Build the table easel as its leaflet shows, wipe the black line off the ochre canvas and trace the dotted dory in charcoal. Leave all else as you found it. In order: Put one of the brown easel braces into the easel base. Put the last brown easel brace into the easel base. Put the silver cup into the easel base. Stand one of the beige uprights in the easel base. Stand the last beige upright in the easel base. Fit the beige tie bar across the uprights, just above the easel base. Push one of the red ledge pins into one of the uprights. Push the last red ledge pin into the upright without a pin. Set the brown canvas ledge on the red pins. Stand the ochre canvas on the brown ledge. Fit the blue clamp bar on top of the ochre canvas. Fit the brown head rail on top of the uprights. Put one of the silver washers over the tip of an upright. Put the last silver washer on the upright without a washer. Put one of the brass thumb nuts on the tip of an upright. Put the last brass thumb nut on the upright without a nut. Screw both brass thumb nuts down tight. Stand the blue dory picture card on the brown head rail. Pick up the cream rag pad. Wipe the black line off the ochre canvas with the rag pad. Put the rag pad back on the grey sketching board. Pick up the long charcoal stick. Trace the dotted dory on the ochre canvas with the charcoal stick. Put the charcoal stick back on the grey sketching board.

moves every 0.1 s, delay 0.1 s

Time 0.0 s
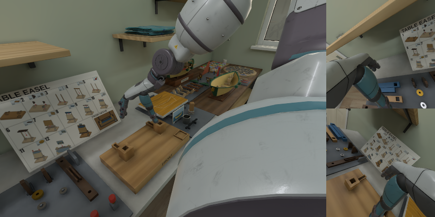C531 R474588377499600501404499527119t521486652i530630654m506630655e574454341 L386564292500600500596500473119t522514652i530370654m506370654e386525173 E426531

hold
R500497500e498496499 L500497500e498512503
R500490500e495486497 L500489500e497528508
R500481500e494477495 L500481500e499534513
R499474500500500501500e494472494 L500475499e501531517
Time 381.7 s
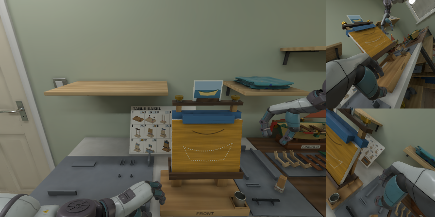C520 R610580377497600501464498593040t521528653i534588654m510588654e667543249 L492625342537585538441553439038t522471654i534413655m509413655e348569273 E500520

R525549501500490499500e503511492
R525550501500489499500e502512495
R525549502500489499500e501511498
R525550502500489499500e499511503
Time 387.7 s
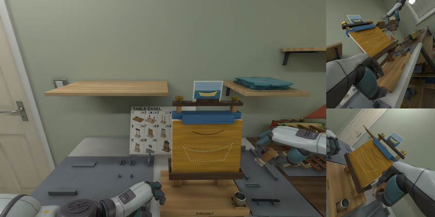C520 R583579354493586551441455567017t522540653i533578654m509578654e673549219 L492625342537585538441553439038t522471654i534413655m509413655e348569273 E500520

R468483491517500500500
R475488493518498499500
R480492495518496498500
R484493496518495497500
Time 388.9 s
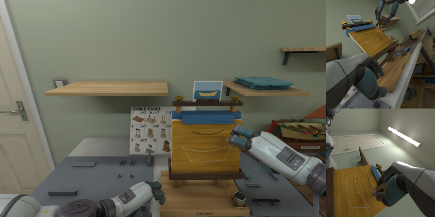C520 R558565350487531594431429514017t522540653i533578654m509578654e673552225 L492625342537585538441553439038t522471654i534413655m509413655e348569273 E500520

R495497517e498499520
R498499514502499500500e498500513
Re499501505
hold
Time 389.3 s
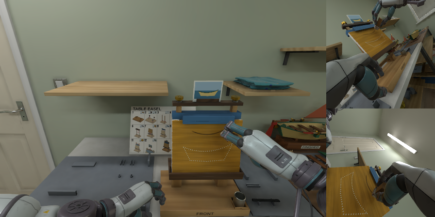C520 R556563355486524596430429508017t522540653i533578654m509578654e672552231 L492625342537585538441553439038t522471654i534413655m509413655e348569273 E500520

hold
R500500500
Rt502530488
hold
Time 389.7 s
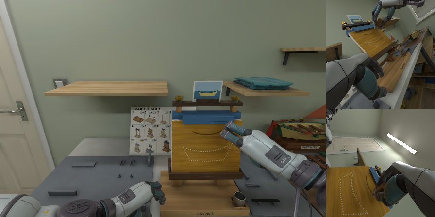C520 R556564355486524596430429508017t522540653i533578654m509578654e672553231 L492625342537585538441553439038t522471654i534413655m509413655e348569273 E500520

hold
hold
R500501506
R500503512500500501500
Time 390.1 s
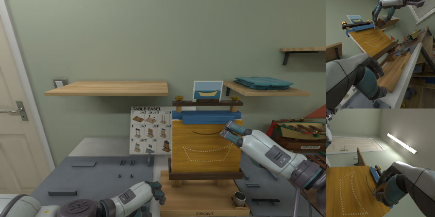C520 R556564356486524596430429508017t521540652i533578654m509578654e672553232 L492625342537585538441553439038t522471654i534413655m509413655e348569273 E500520

R499503514
R499502512
R494500507500499500500
R489499504
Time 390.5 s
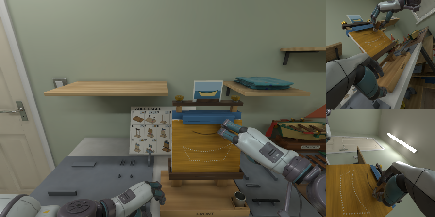C520 R555565360485524596430428507017t521540652i533578654m509578654e671554236 L492625342537585538441553439038t522471654i534413655m509413655e348569273 E500520

R483500502
R479502501
R477504500
R478505499e493502522
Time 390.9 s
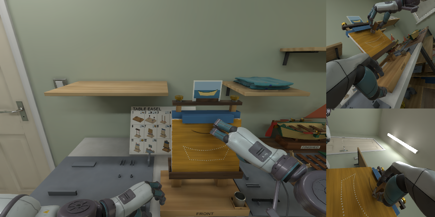C520 R547565361485524596430428507017t521540652i533578654m509578654e669555244 L492625342537585538441553439038t522471654i534413655m509413655e348569273 E500520

R478504499e493501522
R478503499e493501522
R477502499e492501523
R478501500
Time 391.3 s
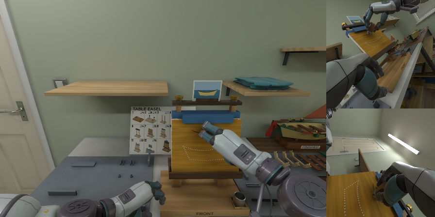C520 R538566360485524596430428507017t521540652i533578654m509578654e665555253 L492625342537585538441553439038t522471654i534413655m509413655e348569273 E500520

R478498501
R478497501
R478496501
R478496502
